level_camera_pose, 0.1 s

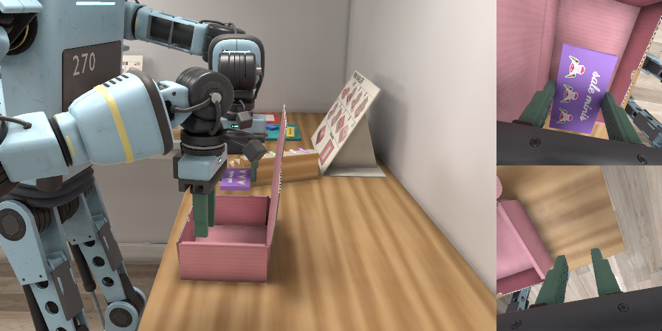R -66 333 717, -1 100 0, -18 0 -98, 30. L -20 331 951, 0 100 0, -100 0 5, 57. Base. Camera 494, 0 31 95, 100 -1 0
R484583429499600500482500402030 L495583488500600500400500505057 B500500500

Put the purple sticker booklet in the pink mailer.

R484583429499600500482499402030 L495583488500600500400500505047 B504477500
